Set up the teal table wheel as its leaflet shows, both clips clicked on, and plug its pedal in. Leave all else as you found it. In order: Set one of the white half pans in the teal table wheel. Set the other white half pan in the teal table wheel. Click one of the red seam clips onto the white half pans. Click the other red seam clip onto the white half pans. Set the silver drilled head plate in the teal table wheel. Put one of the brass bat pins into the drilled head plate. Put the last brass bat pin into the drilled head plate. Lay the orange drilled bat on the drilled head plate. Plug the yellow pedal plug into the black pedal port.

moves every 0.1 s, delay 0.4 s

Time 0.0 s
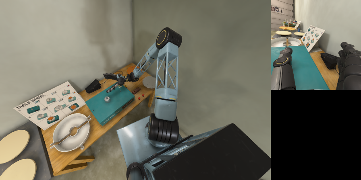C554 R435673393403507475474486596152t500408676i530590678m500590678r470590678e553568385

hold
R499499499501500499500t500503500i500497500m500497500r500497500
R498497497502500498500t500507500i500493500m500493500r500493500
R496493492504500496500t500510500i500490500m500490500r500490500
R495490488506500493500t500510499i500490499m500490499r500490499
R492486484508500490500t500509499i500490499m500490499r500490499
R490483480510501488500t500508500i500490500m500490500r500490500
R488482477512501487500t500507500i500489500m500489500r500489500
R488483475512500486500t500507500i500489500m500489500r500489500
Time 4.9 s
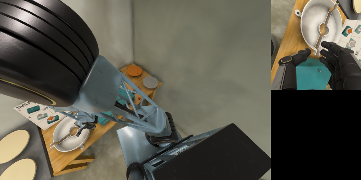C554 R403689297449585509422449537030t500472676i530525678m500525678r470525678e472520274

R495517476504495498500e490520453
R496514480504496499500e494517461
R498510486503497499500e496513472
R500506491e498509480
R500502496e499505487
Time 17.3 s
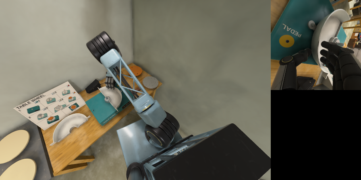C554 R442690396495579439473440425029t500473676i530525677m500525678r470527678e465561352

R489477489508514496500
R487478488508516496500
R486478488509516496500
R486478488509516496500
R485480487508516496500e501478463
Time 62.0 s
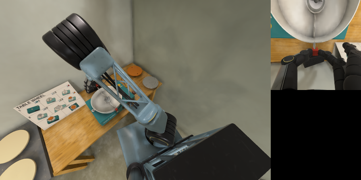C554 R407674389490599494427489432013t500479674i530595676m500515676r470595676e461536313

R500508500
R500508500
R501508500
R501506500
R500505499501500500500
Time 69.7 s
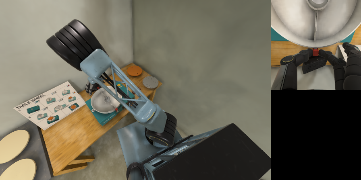C554 R407684389491599495428490432017t500478674i530595676m500518676r470595676e458540317

Rt500496502i500516490r500520488
R500499500t500499501i500515489m500503501r500515489
R500496500i500513490r500510492
R500493500i500509494r500507494e499498496
R500489500i500505496
R500489500i500502498r500502498
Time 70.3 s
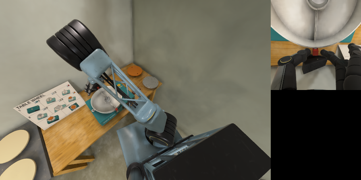C554 R407684389491599495428490432033t500470675i530610668m500526678r470613666e458540317

R500492501
R500496500i500502499
R500499500
hold
Rt500501500m500499500
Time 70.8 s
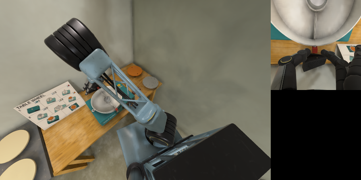C554 R407681389490599495428490432033t500470676i530623658m500527678r470624658e459539315

Rt500505500m500496500
hold
Rm500496500
Rt500504500m500496500
Rt500504500m500496500
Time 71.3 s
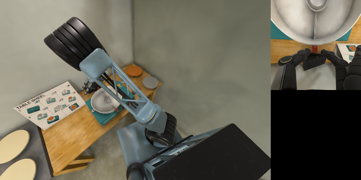C554 R407680389491599495428490432033t500470676i530625657m500527678r470624657e459538315

Rt500504500m500496500
Rt500504500m500496500
Rt500504500m500496500
Rt500504500m500496500
Rt500504500m500496500
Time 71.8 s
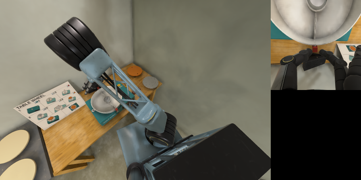C554 R407680389491599495428490432021t500476676i530625657m500521678r470624657e459538315

Rt500504500m500495500
Rt500504500m500495500
Rt500504500m500495500
Rt500504500m500495500
Rt500504500m500495500
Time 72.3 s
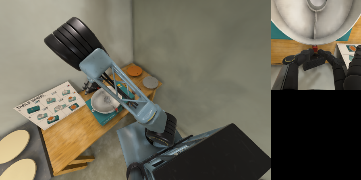C554 R407680389491599495428490432010t500482676i530625657m500515678r470624657e459538315

Rt500504500
R500501500t500500501m500499500
R500503500t500503499i500497502m500494498r500497503
R501507500i500495505r500493506
R501510500t500511495i500493506m500482492r500493506
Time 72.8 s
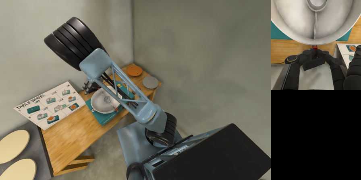C554 R407680389491599495428490432000t500487676i530625657m500509678r470624657e459538315

R500513499t500519491i500492506m500470484r500493506
R500516499t500522488i500492506m500465479r500492506
R500517499i500492506r500492506
R500518499t500521489i500492505r500493505
R501518498i500492505m500467481r500493505
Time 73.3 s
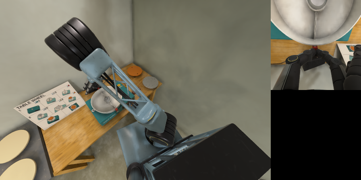C554 R407680389490599495428489432000t500489675i530621661m500507678r470619662e458539316

Ri500492505
Ri500492505r500497502
Ri500492504r500501500
hold
R501516498i500496502
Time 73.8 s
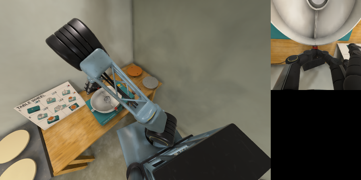C554 R406681390490599495428489432000t500490674i530608670m500506676r470609669e458539316

R501514498i500496502
R501510498
R501506498
R500503499
R499500499e497501497
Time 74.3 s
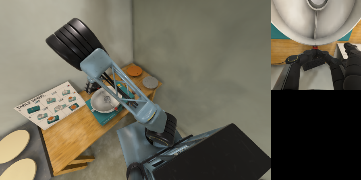C554 R406681390490599495428489432000t500490674i530598675m500506676r470607671e458539316

R500498499
R500497499
Rt500512494i500508496m500479488r500505496
Rt500495499i500517491m500502497r500513490
Rt500483501i500528482m500518501r500512491
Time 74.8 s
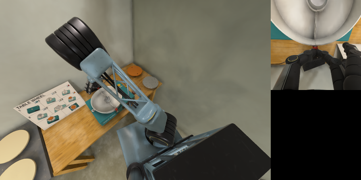C554 R407680389491599495428489432000t500490674i530595676m500506677r470607671e459539315

Rt500483501i500521485m500520501r500512491
Rt500486502i500514489
Rm500508501r500505496
Rr500505496
Rr500505495
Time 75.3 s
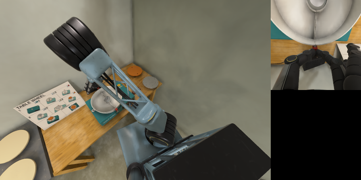C554 R407679389491599495428490432001t500485674i530611668m500510676r470613667e459538315

R500502500
R500504500r500504496
R500507500r500503497
R501509500r500503497
R501508500
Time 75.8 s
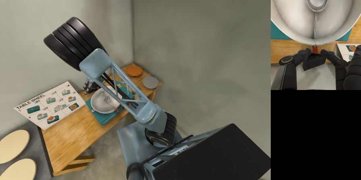C554 R407679389491599495428490432031t500472676i530625657m500526678r470621660e459538315

R500505500r500503497
Rr500503497
Rr500506494
Rt500502500m500498500
Rt500505500m500495500
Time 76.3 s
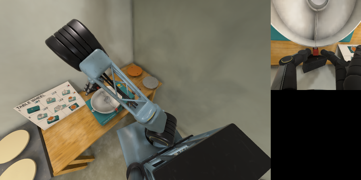C554 R407683389491599495428490432031t500472676i530625657m500526678r470619662e458540316

hold
Rt500505500m500495500
Rt500505500m500495500
Rt500505500m500495500
Rt500505500m500495500
Rt500501500m500499500
Rt500509497i500498502m500487495r500504496
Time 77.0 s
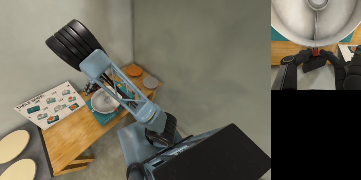C554 R407684389491599495428490432022t500476676i530625657m500522678r470619662e458540316

Rt500517492i500494505m500474487r500501499
Rt500524488i500491507m500465481r500497503
Rt500523489i500492507r500495504
Ri500492506r500494504
Ri500492506r500494504
Ri500492505r500495504
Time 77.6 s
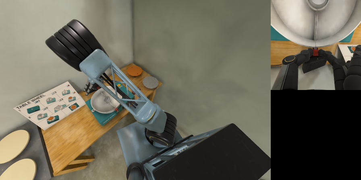C554 R407684389491599495428490432014t500480676i530623659m500517678r470618663e458540316

Ri500492505r500493504
R500498500i500493505
R500496500i500492504
R500494500i500496502r500495502
R500493500i500500499r500495503
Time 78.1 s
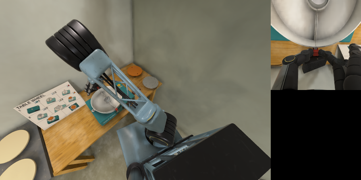C554 R407684389491599495428490432012t500481675i530610669m500517677r470610669e458540316

R500494500i500497501r500494503
R501496500
Ri500494503
Ri500495502r500498501
R500499501
